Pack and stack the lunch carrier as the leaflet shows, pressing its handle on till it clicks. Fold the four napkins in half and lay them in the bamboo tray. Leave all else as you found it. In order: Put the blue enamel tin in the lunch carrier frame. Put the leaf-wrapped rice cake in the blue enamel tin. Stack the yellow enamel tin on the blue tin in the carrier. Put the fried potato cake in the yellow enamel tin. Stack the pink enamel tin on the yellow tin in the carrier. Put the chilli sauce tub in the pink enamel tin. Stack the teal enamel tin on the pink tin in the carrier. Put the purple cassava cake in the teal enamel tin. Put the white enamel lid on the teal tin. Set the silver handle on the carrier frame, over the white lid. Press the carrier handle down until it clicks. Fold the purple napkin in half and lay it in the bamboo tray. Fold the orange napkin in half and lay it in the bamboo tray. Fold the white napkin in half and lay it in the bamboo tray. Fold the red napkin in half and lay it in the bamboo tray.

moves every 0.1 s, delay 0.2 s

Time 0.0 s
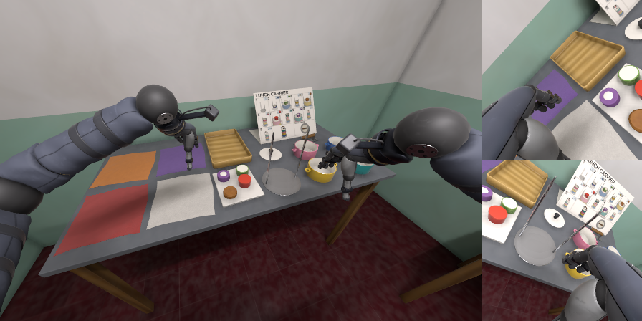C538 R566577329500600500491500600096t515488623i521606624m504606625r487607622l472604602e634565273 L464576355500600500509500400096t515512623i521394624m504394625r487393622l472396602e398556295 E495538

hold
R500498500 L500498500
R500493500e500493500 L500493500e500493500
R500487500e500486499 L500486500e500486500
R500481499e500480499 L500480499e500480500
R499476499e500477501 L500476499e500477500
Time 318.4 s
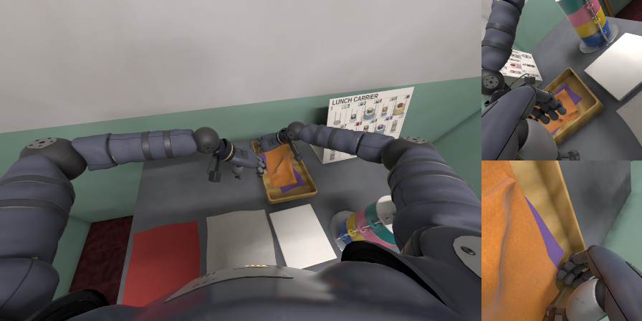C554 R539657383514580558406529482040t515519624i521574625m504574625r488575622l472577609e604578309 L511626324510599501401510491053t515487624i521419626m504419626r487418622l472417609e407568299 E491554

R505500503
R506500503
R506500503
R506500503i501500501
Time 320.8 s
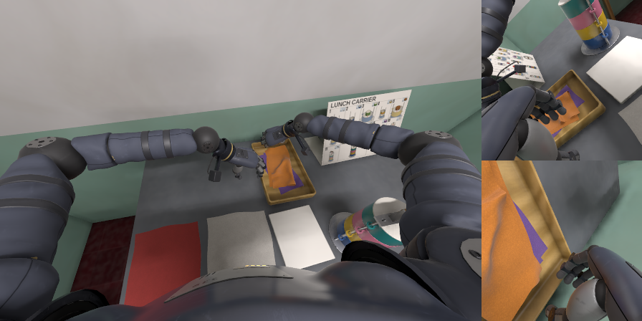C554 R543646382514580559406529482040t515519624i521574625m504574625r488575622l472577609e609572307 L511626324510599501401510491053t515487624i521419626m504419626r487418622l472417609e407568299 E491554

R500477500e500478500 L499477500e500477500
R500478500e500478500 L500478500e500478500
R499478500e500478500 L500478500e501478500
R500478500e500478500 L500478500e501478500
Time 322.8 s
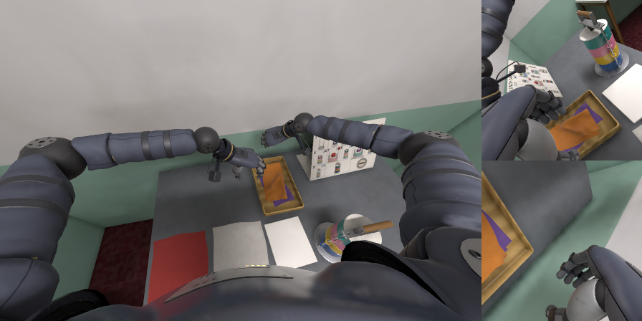C554 R543646382514580558406529482040t515519624i521574625m504574625r488575622l472577609e609572307 L511626324510599501401510491053t515487624i521419626m504419626r487418622l472417609e407568299 E491554

R495501493498501500500t500499500i500501500m500501500r500501500l500501500 L499503494
R491501487497501501500 L498507490500500501500
R487502481496501502500t500498500i500502500m500502500r500502500l500502500 L498511485
R482504474494502502500 L497515479500499501500
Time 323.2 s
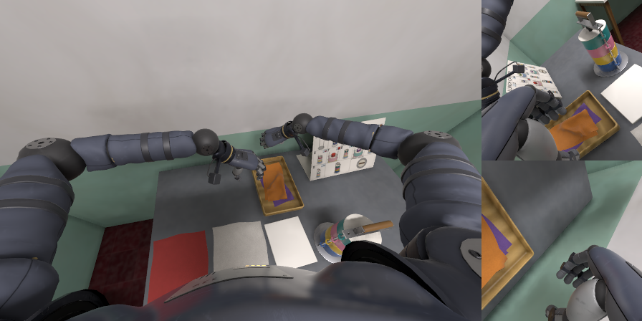C554 R541647379514582556406528482041t515519624i521575625m504575625r488576622l472577609e609572307 L510628321510600501401510491053t515487624i521419626m504419626r487418622l472417609e407569298 E491554

R477505468492503502500t500498500i500502500m500502500r500502500l500502500 L496518474500498501500
R475505465491503503500 L496522469499499501500
R474505464491502503500t500498500i500502500m500502500r500502500l500502500 L496523467499499502500
R473505463491502503500t500498500 L495524467500498502500
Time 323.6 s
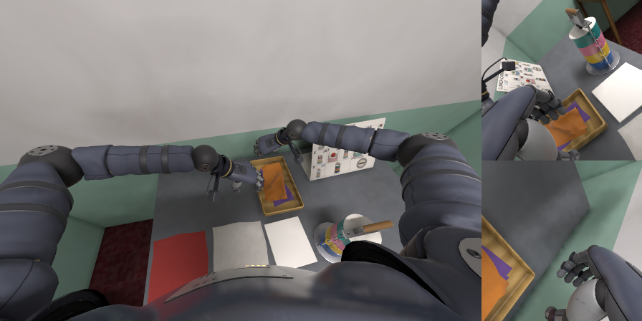C554 R533649368513587548404524483045t515517624i521577625m504577625r488577621l472579609e609573307 L509635312508600501401508489053t515487624i521419626m504419626r487418622l472417609e405572296 E491554

R473506463491503503500t500497500i500502500m500502500r500502500l500502500e494504503 L496524467
R474506463491503503500r500502500 L496525467500499501500
R474505464491503503500t500498500i500502500m500502500r500502500l500502500 L497526467500499502500
R474507463491503503500r500502500 L498526468499499502500
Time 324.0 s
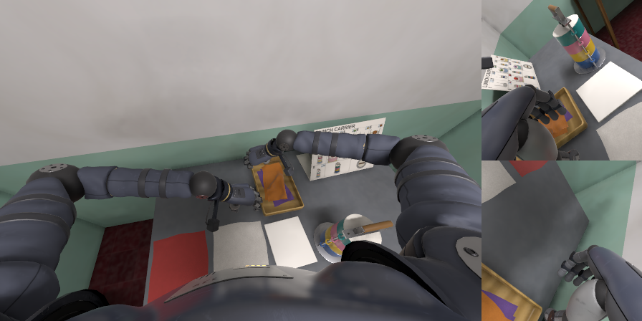C554 R522652351511593536403517484049t515515624i521579625m504579625r487579621l472581609e607575308 L507645298506600501401506487053t515487624i521419626m504419626r487418622l472417609e402581291 E491554

R476509463492502503500t500499500i500502500m500502500l500502500 L499527469499499501500
R479513463492501503500m500501500 L500528469500499501500
R483518463492501503500 L500528468
R486522463493500503500 L500527469500499501500e502524478
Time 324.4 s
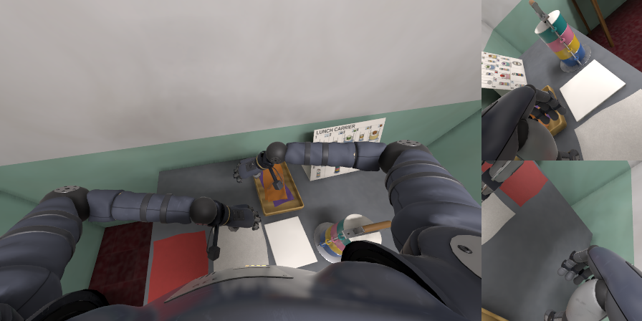C554 R510656333507597522402510486053t515513624i521581625m504581625r487581621l472584609e602582308 L507659282504600500401504485053t515487624i521419626m504419626r487418622l472417609e402596281 E491554

R489525463494499503500 L500527469e502523477
R490527464494499502500 L501528469500499501500e503523475
R490527464494499502500 L501528470e503521474
R490526465494499503500 L500526472500499500500e503518476
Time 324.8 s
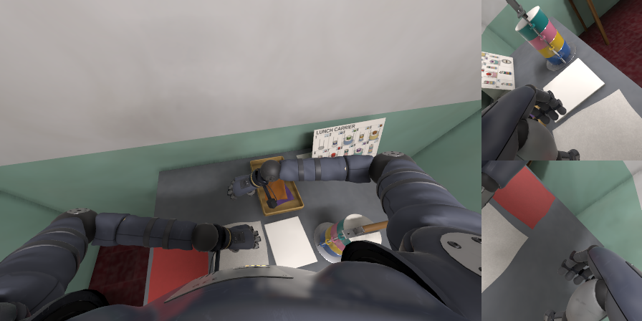C554 R504667316504599512401505484053t515513624i521581625m504581625r487581621l472584609e599590305 L507671269502600500401502484053t515487624i521419626m504419626r487418622l472417609e403607270 E491554

R491526465494499503500 L500524475500499500500
R492525469495499502500 L500521481
R493523474496499502500 L500519487
R495521480497500501500 L500519491
